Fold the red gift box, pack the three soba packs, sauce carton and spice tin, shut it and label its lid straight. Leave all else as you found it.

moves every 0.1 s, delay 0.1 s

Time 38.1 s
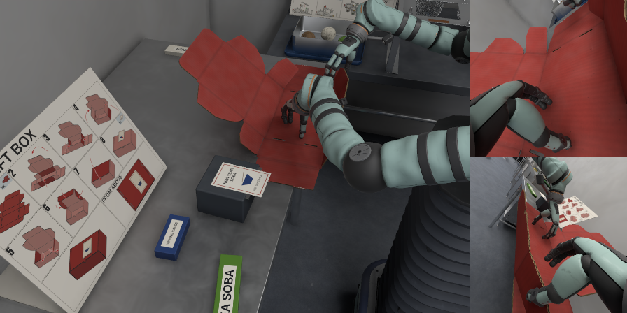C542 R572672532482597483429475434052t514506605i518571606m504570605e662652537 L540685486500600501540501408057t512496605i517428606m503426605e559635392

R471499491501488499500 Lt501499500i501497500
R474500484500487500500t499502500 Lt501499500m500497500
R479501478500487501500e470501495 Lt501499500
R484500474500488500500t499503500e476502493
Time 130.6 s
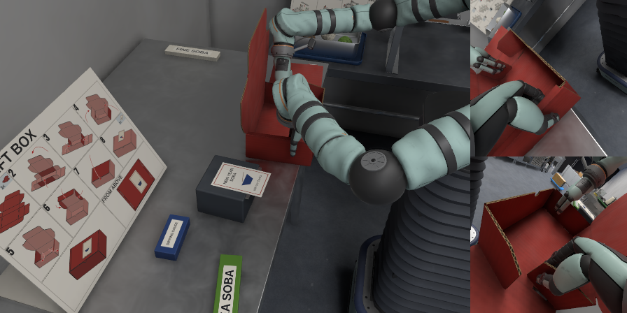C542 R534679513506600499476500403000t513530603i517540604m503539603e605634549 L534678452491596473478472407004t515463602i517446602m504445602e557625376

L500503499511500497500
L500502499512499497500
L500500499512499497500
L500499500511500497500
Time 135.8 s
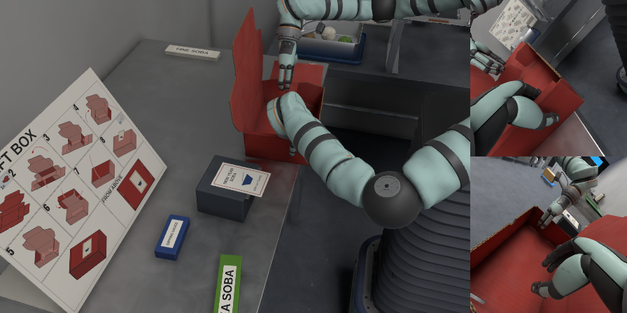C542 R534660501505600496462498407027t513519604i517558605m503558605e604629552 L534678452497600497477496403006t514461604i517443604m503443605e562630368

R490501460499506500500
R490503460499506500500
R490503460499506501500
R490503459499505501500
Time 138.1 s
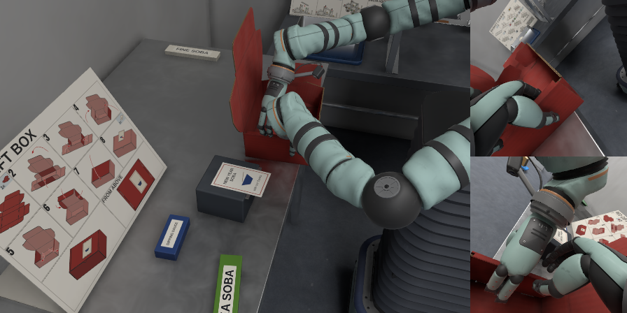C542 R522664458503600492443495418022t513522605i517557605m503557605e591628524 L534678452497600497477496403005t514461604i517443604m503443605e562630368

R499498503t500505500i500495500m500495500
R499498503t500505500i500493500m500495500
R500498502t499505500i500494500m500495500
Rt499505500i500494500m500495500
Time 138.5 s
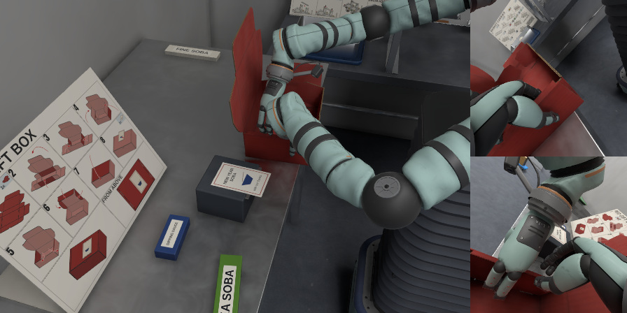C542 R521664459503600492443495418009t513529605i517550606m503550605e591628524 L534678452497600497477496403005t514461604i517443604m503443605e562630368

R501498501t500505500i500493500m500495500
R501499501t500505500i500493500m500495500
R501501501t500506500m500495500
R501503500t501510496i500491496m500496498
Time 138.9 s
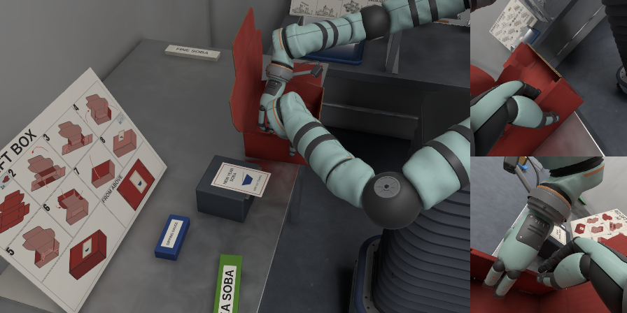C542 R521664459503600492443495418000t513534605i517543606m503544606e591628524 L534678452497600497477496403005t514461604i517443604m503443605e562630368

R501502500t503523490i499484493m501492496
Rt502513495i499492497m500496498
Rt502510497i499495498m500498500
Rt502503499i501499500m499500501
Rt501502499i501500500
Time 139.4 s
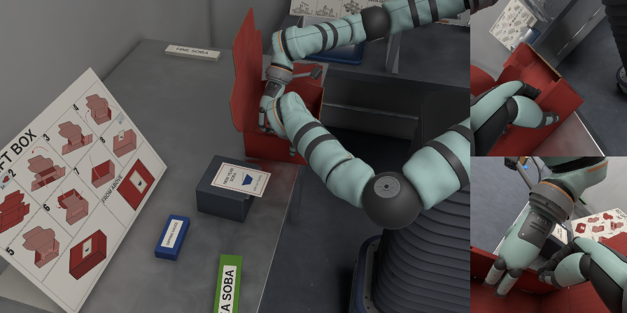C542 R521665459503600492443495418000t511535605i518541605m503542605e591629524 L534678452497600497477496403005t514461604i517443604m503443605e562630368

R502501500t501502499
R502503500
R501505500t501503499
R501506500m501500500
R502506500t501504498
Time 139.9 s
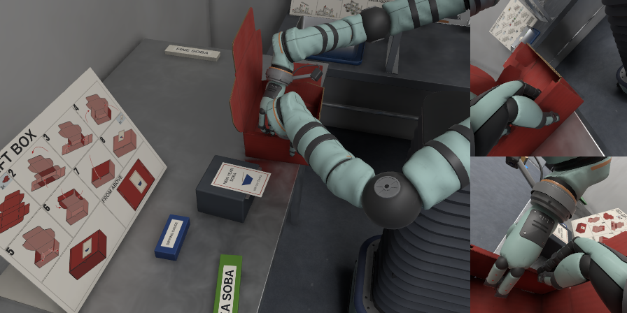C542 R521666459502600492443494418000t512534604i518541605m503540604e591629523 L534678452497600497477496403005t514461604i517443604m503443605e562630368

R502507500i500499499
R502508500t500505498i500497499
R502509500
Ri500498499
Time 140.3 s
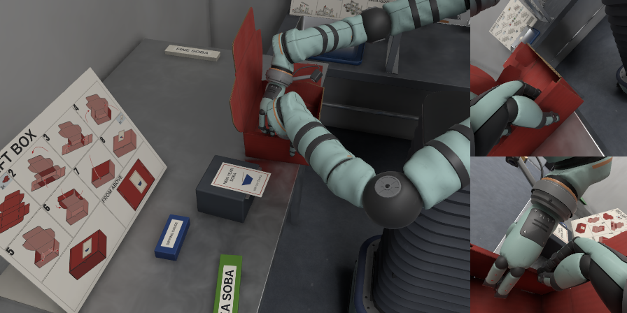C542 R521667458502600491443494418000t512534604i518541605m504538603e591629523 L534678452497600497477496403005t514461604i517443604m503443605e562630368

Rt501509497i499496498m500502501
R503509501t501510497i499495498
Rt501511497i499494498m500501502
Rt501512496
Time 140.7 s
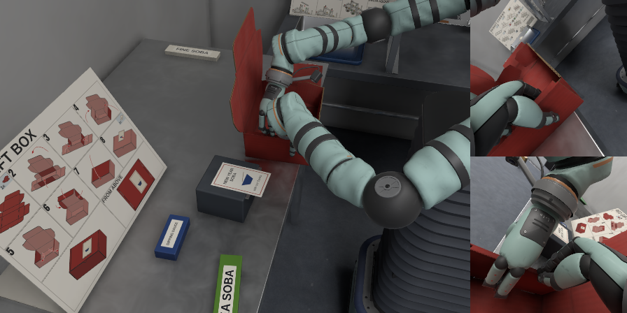C542 R521667458502600491443494418000t512534604i518540605m504538602e591630523 L534678452497600497477496403005t514461604i517443604m503443605e562630368

Rt502513496i498493497
Rt502515495i498491496m500500501
R502510501
Rt502516494i498489495
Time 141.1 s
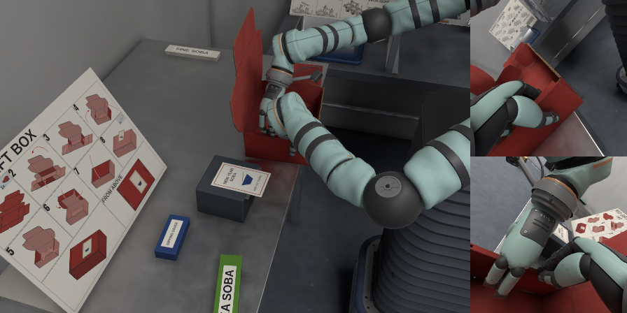C542 R521667458502600491443494418000t512536605i520540605m504538602e591630523 L534678452497600497477496403006t514461604i517443604m503443605e562630368

Rt502517493i497489495m500499500
R503510500t502518492
Rt502519492i496488495
Ri500485494m500499500
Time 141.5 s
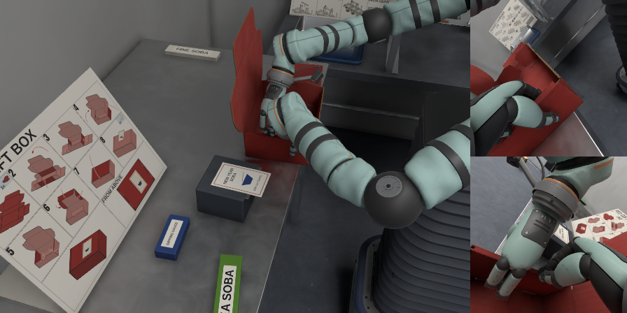C542 R521667458502600491443494418000t511536604i516542605m504537602e592630523 L534678452497600497477496403006t514461604i517443604m503443605e562630369

Rt504521491i500484493m500498500 Lt504482492i500510497m501510496
Rt504522490 Lt505470482i500519493m501515494
Ri498484492m500498499 Lt506466476i500522491m501516492
Rt504523489 Lt506465477m501517493
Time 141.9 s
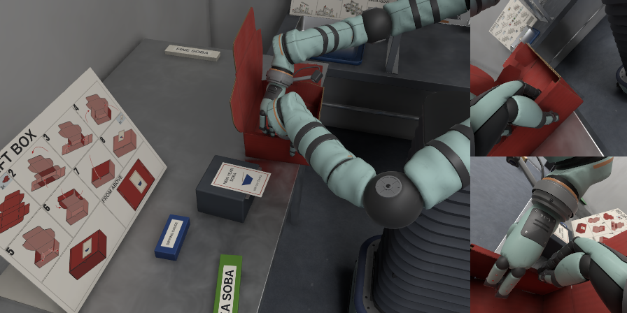C542 R521667458502600491443494418000t512537604i518541605m504537603e591630523 L534678452497600497477496403003t514460604i518444604m503444604e562630369

Rt504524488i497483491m500497498 Lm501517492
hold
hold
R502509501t504523488i497482491 Lt505466478m500516493
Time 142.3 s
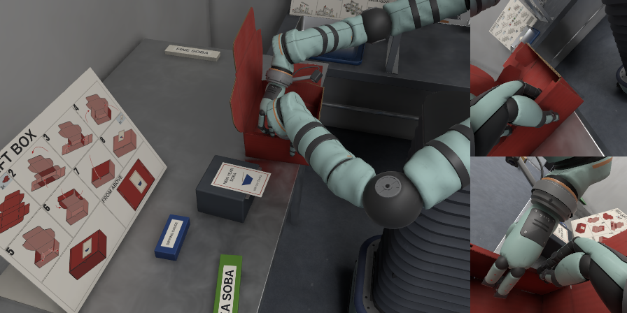C542 R521667458502600491443494418000t512539604i519541605m503537603e591630523 L534678452497600497477496403003t515460604i519444604m503444604e562630368

R502504501t504524487m501496498 Lt502482492i499510497m500508497
R502498502501500499500t505525487i496481490 Lt500501500i500500501m501500500
R501492502501500499500t505525486i497479489 Li500499500m501499500
R501487502t505525486m502495497 Lt500501500i500499500m500499500
R502490501t502495502i500503501m501503502 Lt500501500i500498500m500498500
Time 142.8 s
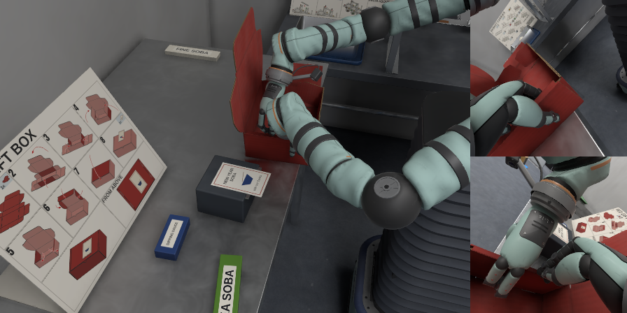C542 R521665459503600492443496418000t511542603i518539604m502538603e591628524 L533678452498600497477496403007t515462605i518443605m504442605e562630368

R502495501t501497501i500501500m500502501 Lt500503500i500497500m500497500
Rt500502499i499497498m499500500 Lt499512499i500493500m500495500
Rt502514493i497487494m500497498 Lt499515499
Rt504523487i497482491m501494496 Lt499512500i499497500m500499500
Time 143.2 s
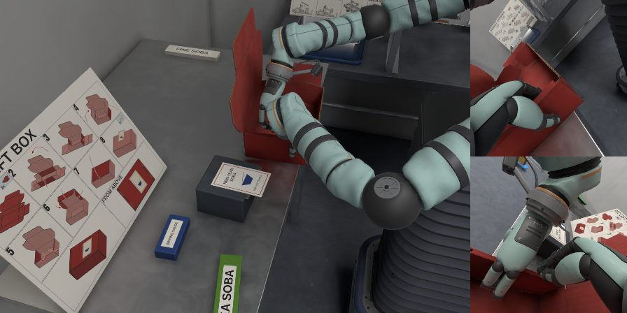C542 R521663459503600492443496418000t512541603i519541605m503539604e591628524 L534678452497600497477496403018t514469604i518437605m503438605e562630368

Rt505525485i496482491m501492496 Li499501500m500502500
Rt501505498i497497499m499499500 Li500503500m500504500
Rt500501499i499498499m499500500 Lt499501500i500504500m500504500
Rt500495501i501502500m500502501 Li500504500m500504500
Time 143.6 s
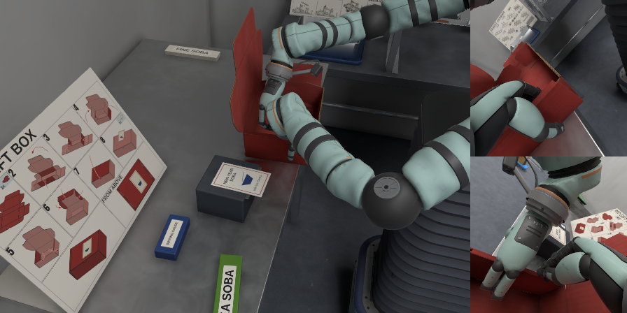C542 R521663459503600492443496418000t511543602i518540605m503539604e591628524 L534678452497600497477496403026t513478604i518437605m503440605e562630368

Rt500495501i501502501m500502502 Li500504500
Rt499497500i501502501 Li500504500
Lm500502500
Rt498497500i501501500m499502501
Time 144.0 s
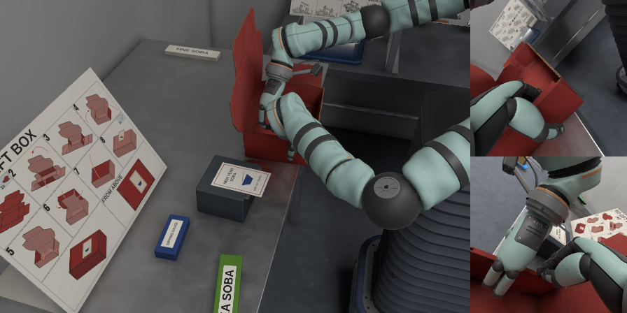C542 R521663459503600492443496418000t512541602i519540605m503539604e591628524 L534678452497600497477496403023t513478604i518442605m503443605e562630368

Rt498498500i501501500 Lm500501500
hold
Rt498498500
R502499502i501501501 L502499502 B500501500
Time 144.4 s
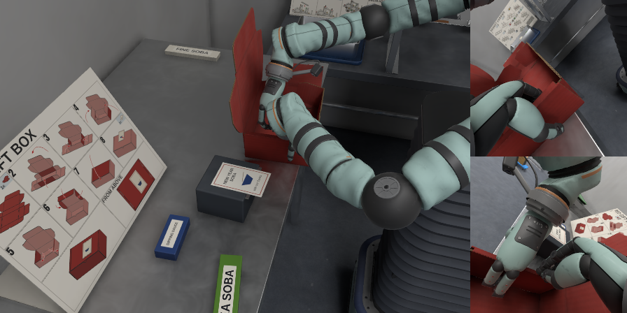C542 R521663459503600492443496418000t512541601i520540605m503539604e591628524 L534678452497600497477496403022t513478604i518443605m503443605e562630368

R503499504t497498500 L502499504 B500503500
R503498506i501501501 L503498506i500500501 B500506500
R504498508t497498500 L504498508 B500508500
R504499509 L504499510 B500511500
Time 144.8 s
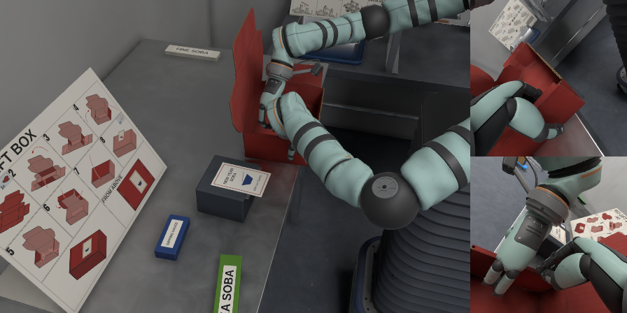C542 R521663460503600492443495418000t512541601i521540605m503539604e591628524 L534678453498600496477496403022t513478604i518443605m503444605e561631368

R505499512 L504499512 B500513500
R505498513t497498500i501502501 L505498513 B500514500
R505499514 L506498513 B500514500
R506499514 L505499513 B500514500
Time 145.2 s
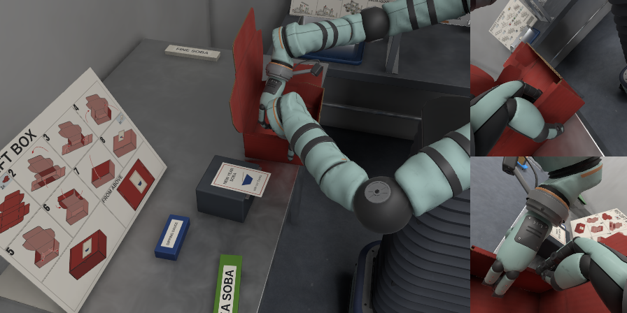C542 R521663459503600492443495418000t512541601i521540605m503539604e591629524 L534678452497600496477496403022t513478604i518443606m503444605e558631366

R506498513 L505499513 B500513500
R505498511 L505498512 B500512500
R504499510t497498500 L505498510 B500511500
R503499508 L504499507 B500508500
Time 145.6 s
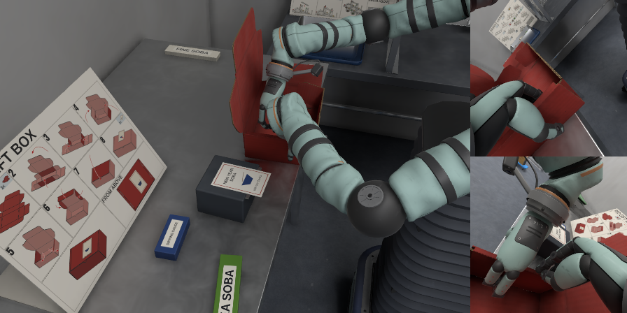C542 R521663459503600492443496418000t512540600i521541605m503539604e592630523 L534678452497600497477496403022t513478604i518443606m503444605e556632365

R503498505 L502499505 B500505500
hold
L502498502
hold
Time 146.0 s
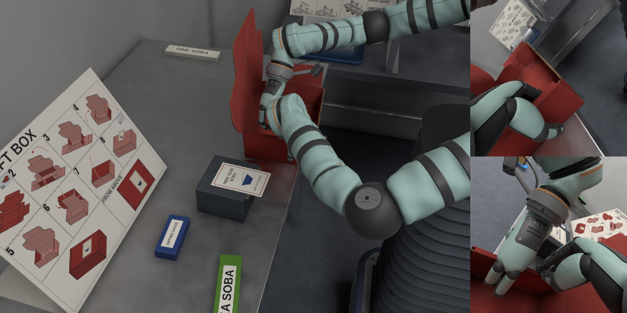C542 R521663459503600492443496418000t512540600i522542605m503539604e592630522 L534678452497600497477496403022t513478604i518443606m503444605e555632365

R501499501
hold
hold
hold
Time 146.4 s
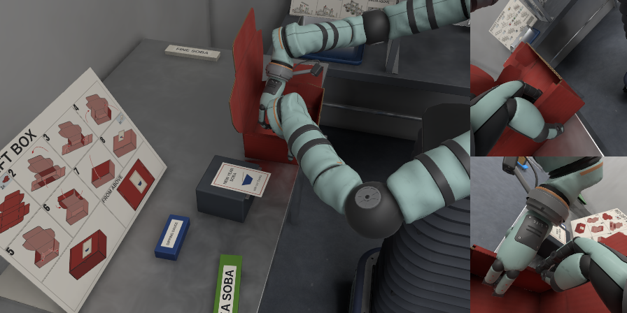C542 R521663459503600492443496418000t512540600i522542605m503539604e592630522 L534678452497600497477496403022t513478604i518443606m503444605e555632365

hold
R501487507499503500500t496495501i500502500m499505502
R502478515498507500500t496480504i501517503m498519505
R509481525497511499500t496459503i501537502m498539504
R515490534496515498500t499454500i501541499m498542500
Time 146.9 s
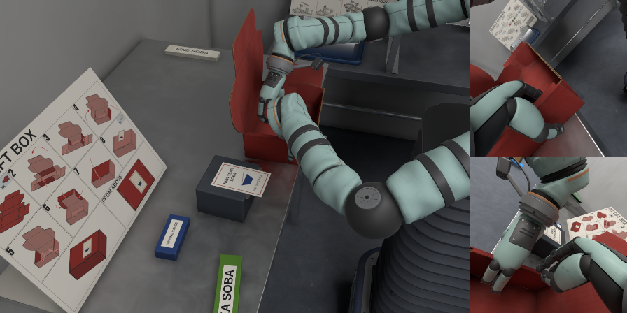C542 R521658464503599490437494423009t509529603i523551608m501551608e594629529 L534678452497600497477496403022t513478604i518443606m503444605e555632365

R517494539495517497500t501467498i499529496m501529497
R517495539495517497500t502484498i497514497m503515497
R517495539496516497500t502495499i496505498
R517495538496516497500t502499500i497503499
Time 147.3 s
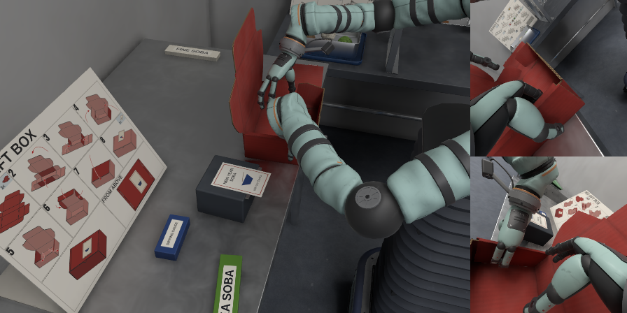C542 R528656480502598483419492442081t510490603i521586605m502587606e606630544 L534678452497600497477496403022t513478604i518443606m503444605e555632365

R515496536496516497500
R513497535496517497500
R511499532496517497500m500500499
R509500531496516497500t501500500i499499500
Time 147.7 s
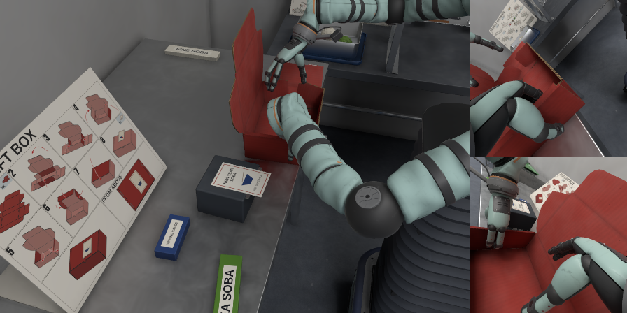C542 R534654496501597476407492465081t511490603i519589604m503589606e618629554 L534678452497600497477496403022t513478604i518443606m503444605e555632365

R508501530496516497500e520502510
R508501529496517497500t501501501
R508501528496517498500
R508502528496516498500
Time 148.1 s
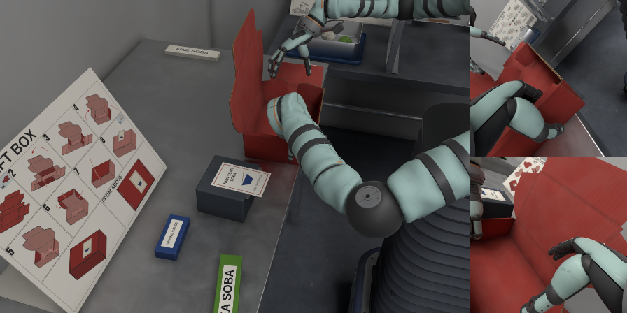C542 R537655509498595470401495490081t512490603i518587605m503588605e627630559 L534678452497600497477496403022t513478604i518443606m503444605e555632365

R508502529496516497500
R508504529496516497500
R508512526497514498500
R507521523498512499500
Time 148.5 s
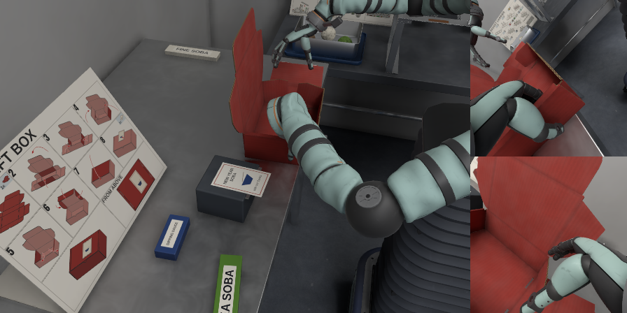C542 R540658522494593464401499514081t513491604i518588605m503588605e636629562 L534678453497600497477496403022t513478604i518443606m503444605e555632365

R505528517499507499500
R503531511
R502520504
R501506500
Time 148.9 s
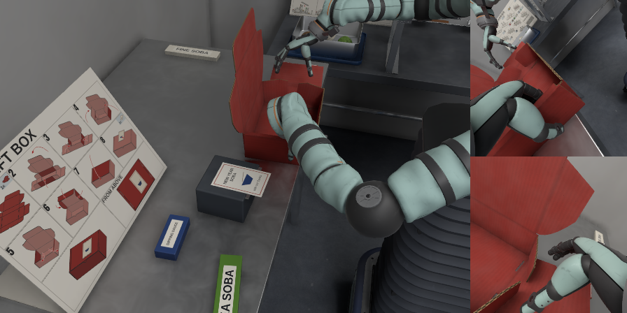C542 R542670529492593463403500523081t513491604i518588605m503588605e640634561 L534678453497600496477496403022t513478604i518443606m503444605e555632365

hold
hold
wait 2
R501498498
hold
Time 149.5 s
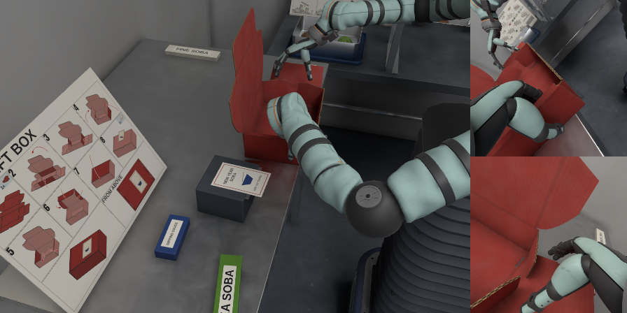C542 R542671529492593464403500523081t513491604i518588605m503588605e640634561 L534678453497600496477496403022t513478604i518443606m503444605e555632365

R500498498
hold
hold
hold
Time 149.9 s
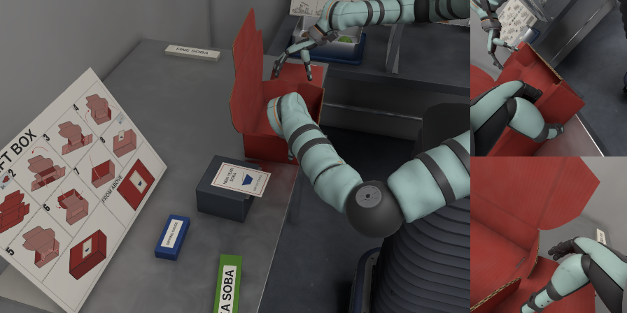C542 R542670528492593464403500523081t513491604i518588605m503588605e639634560 L534678453497600496477496403022t513478604i518443606m503444605e555632365

R502506494 Lt500496500i500506500m500505500
R503513487
R501510481 Lt500496500i500507499m500505500
R498505478500501500500 Lt500496500i500507499m500505500
R496502477 Lt500496500i500506500m500505500
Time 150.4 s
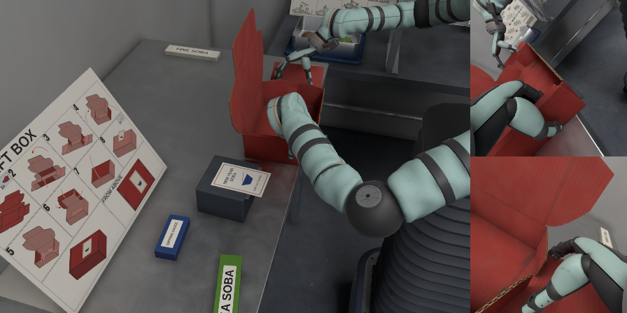C542 R542675523492593464403500523081t513491604i518588605m503588605e638639557 L534678453497600496477496403012t513474604i518450605m504449605e555632365

R495499477 Lt500496500i500505500m500505500
R495498476 Lt500501500i500499500m500505500
R496499476 Lt500498499i500502499m500501499
R496499476 Lt502482494i499511496m500504498
